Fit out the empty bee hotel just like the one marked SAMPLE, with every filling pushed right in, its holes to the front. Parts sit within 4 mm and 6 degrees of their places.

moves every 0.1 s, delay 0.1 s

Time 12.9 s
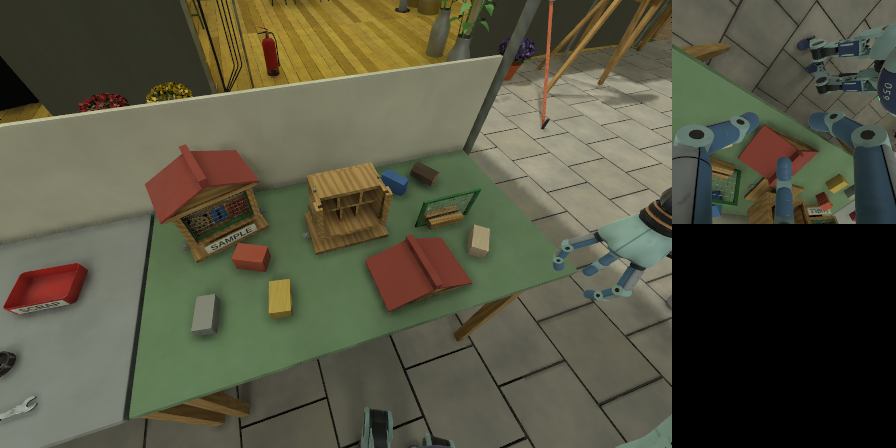C551 R623622317480597490412477458059t500462647i532519647m467519647e584520267

B526472546
B529469552
B531467555
B532466556
B532466557
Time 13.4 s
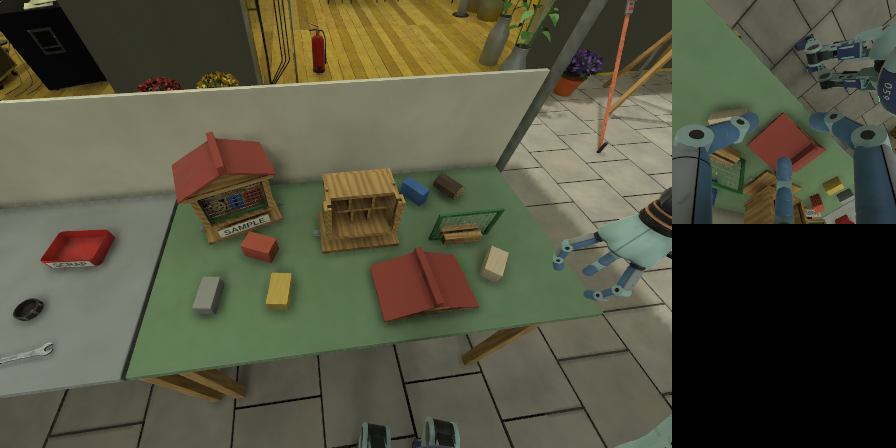C551 R623623317480597490412477458059t500462647i532519647m467519647e584520267

B531467556
B530468553
B528470549
B524474543
B521477538
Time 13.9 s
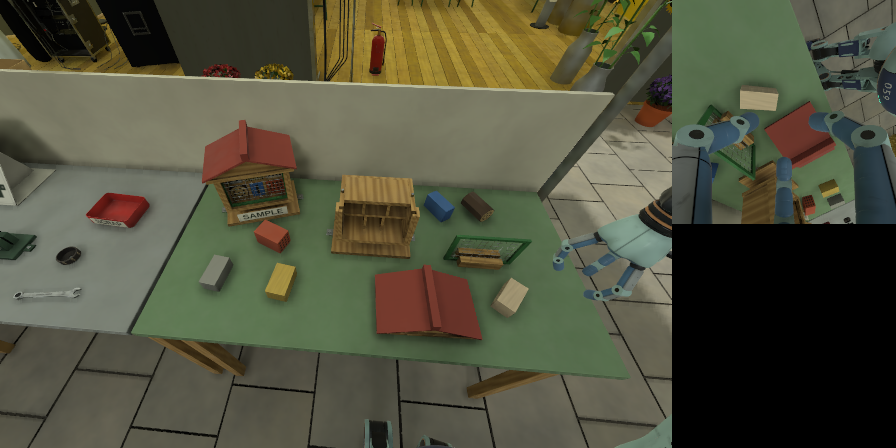C551 R623623317479597490412477458059t500462647i532519647m467519647e583520267

B517482530
B512487522
B507492514
hold
hold
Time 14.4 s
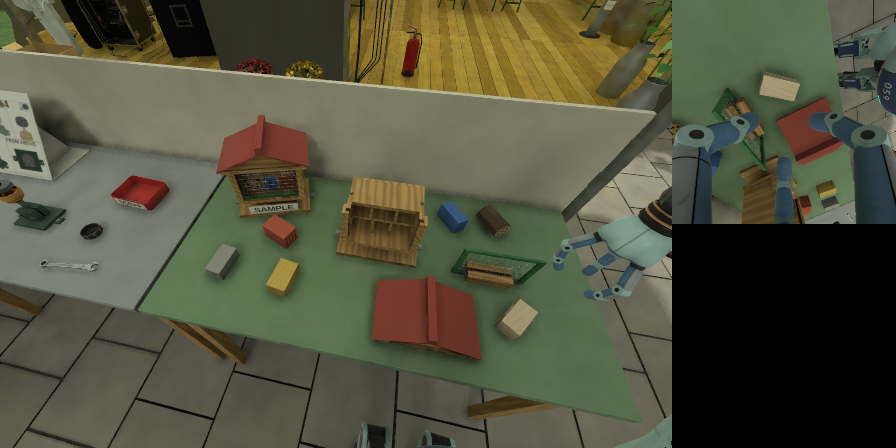C551 R623623316479597490412477458059t500462647i532519647m467519647e583520267

hold
hold
hold
R500501500
R500505499e500506500
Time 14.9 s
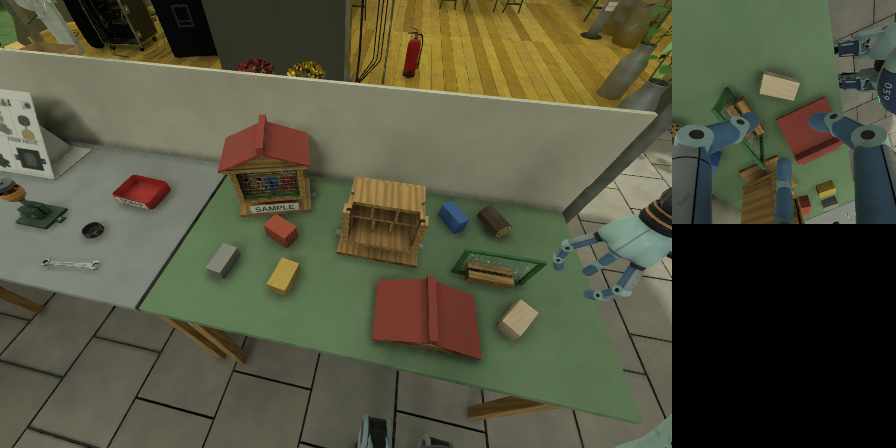C551 R623623317479597490412477458059t500462647i532519647m467519647e584520267

R500513499e499514500
R500519498e499522499
R500522499500500500500e499525500
R500525500e500525501
R500523501e500523500
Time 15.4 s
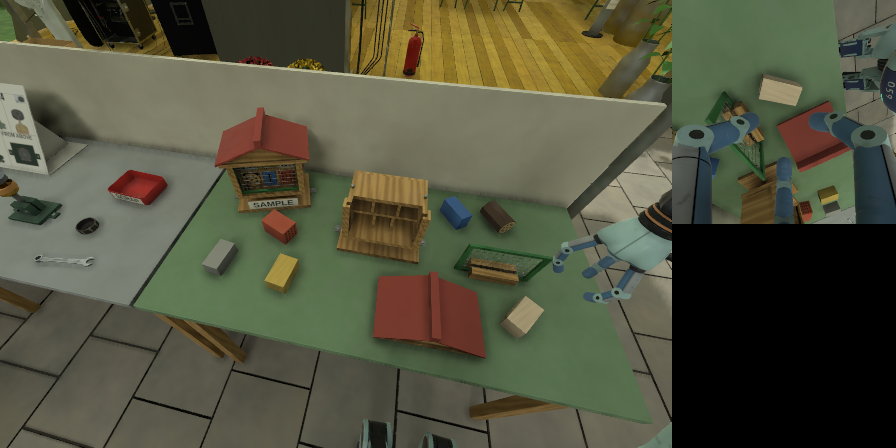C551 R623624316479597490412477458059t500462647i532519647m467519647e584521267

R500520501e499522499
R500518500e498521499
R500520500e499521500
R500519501e499520500
R500521501e500520501
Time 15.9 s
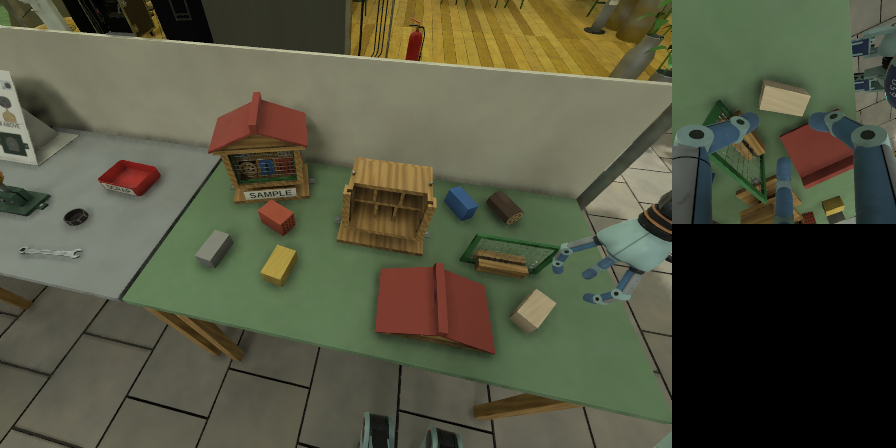C551 R623624315479597490412477458059t500462647i532519647m467519647e583522266

R500520501e500520501
R500519500e499519500
R500516500e498518499
R500511500e498516499
R500505500
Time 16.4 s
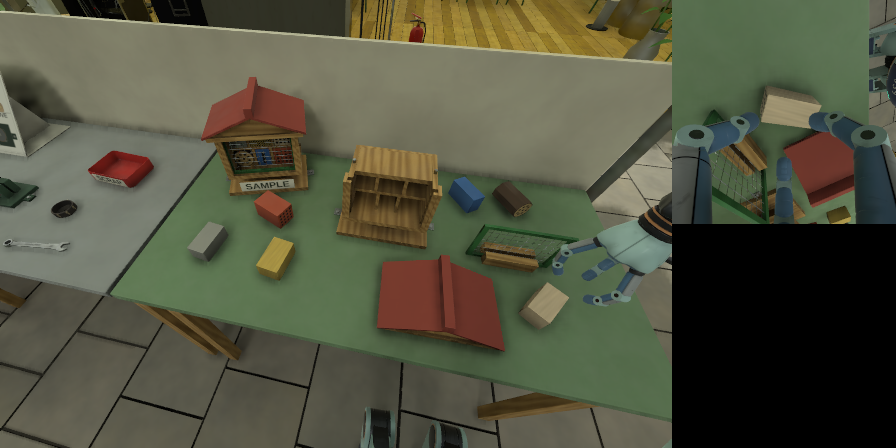C551 R622624315479597490412477458059t500462647i532519647m467519647e583522265

hold
hold
hold
hold
R501503502499499503500t500494500i505503500m495503500
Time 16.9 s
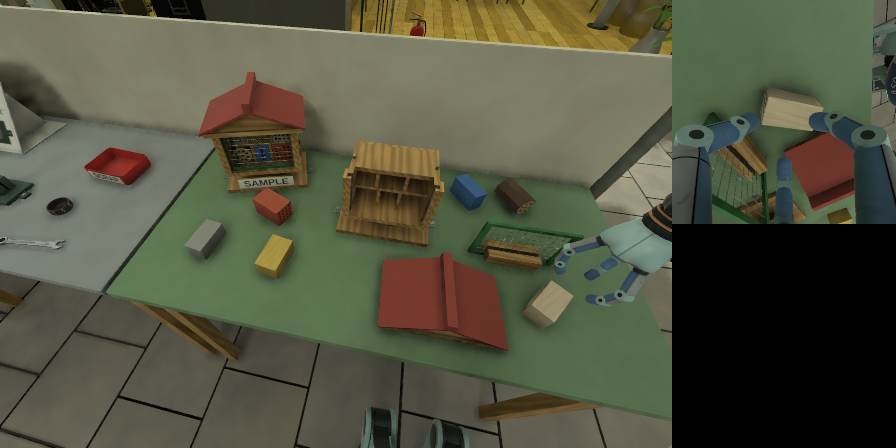C551 R622623314479597490412477458059t500462647i532519647m467519647e582522265

R503506504497497507500t500487500i511506500m489506500
R505509505495496511500
R505510505493495513500
R503509504494496511500
R502506503497498507500
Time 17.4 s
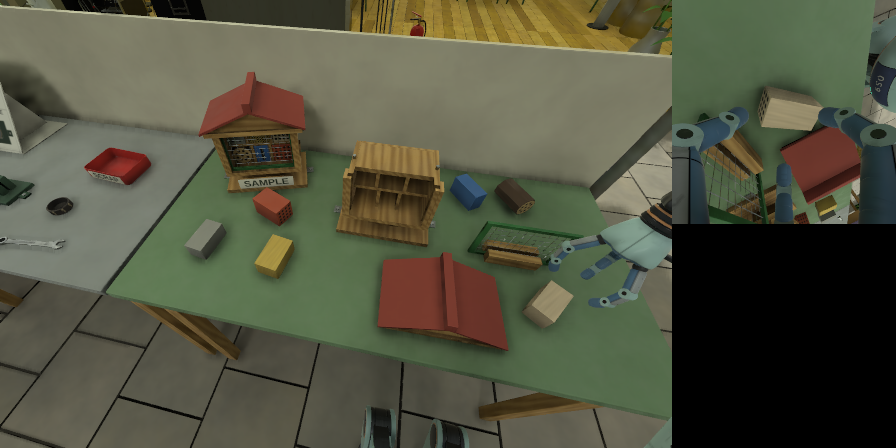C551 R624625316466592481419461455082t500450647i542524647m458524647e590530271

R501503501499499503500
hold
hold
R500500500t500511500
Rt500518500
hold
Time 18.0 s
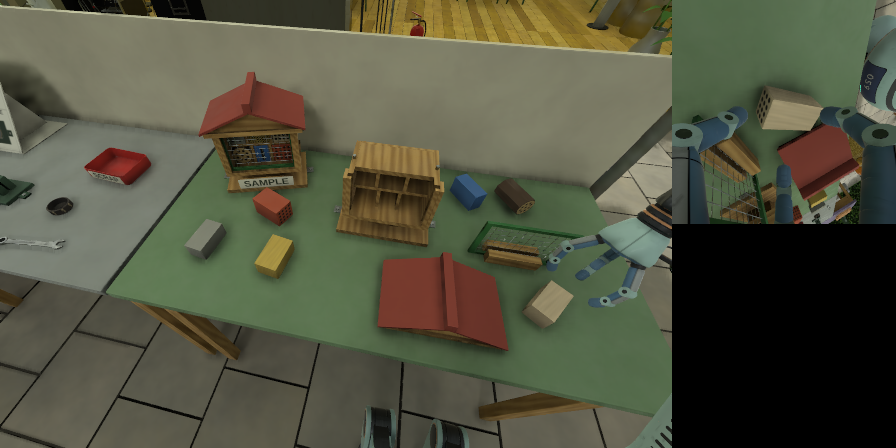C551 R624627317461589478423455455083t500452647i543525647m457525647e593534274

hold
hold
hold
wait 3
R500509500t500513500i490494500m510494500
R500519499
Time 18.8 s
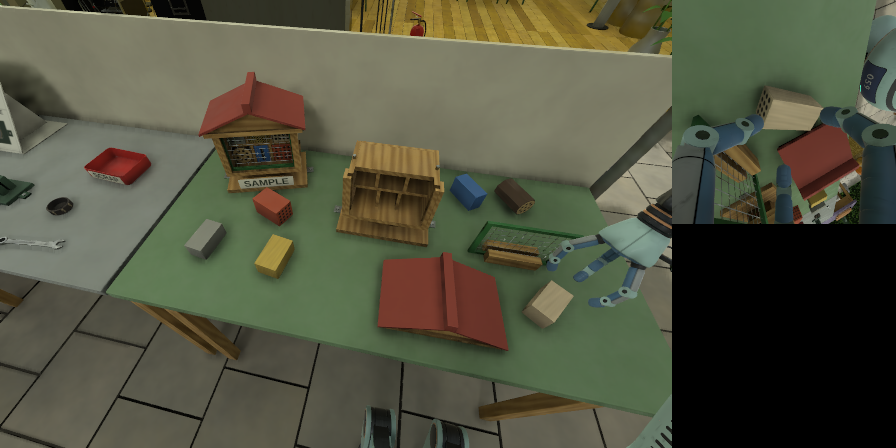C551 R624627317461589478423455455072t500467647i543525647m457525647e593534274

R500526499t500513500i490494500m510494500
R500527499i489494500m511494500
R500523499t500505500i489494500m511494500
R500515500500500500500i489494500m511494500
R500509500t500505498i493497498m508496498
